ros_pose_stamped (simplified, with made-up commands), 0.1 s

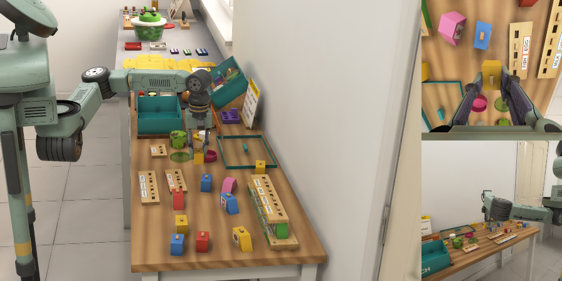R 671 135 98, 1 0 -100, -99 15 -1, 31. Base. Camera 218 -1609 926, 25 88 -40, 96 -26 3
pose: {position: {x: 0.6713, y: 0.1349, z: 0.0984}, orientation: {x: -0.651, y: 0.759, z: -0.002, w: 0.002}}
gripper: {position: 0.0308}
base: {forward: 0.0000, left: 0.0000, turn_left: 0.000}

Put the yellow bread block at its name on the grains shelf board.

pose: {position: {x: 0.6955, y: 0.1044, z: 0.1254}, orientation: {x: -0.650, y: 0.760, z: -0.001, w: 0.002}}
gripper: {position: 0.0002}
base: {forward: 0.0001, left: 0.0001, turn_left: 0.000}
